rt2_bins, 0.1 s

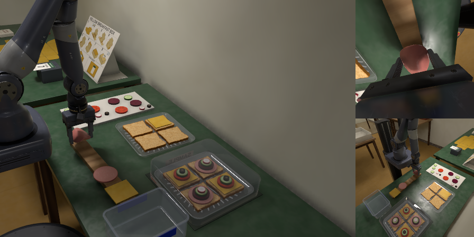R 295 17 860, -1 0 -100, -100 -6 1, 68. Base. Camera -27 -1044 1599, 51 69 -51, 83 -56 6

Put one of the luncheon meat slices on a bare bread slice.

0 128 128 128 128 128 128 97 128 128 128
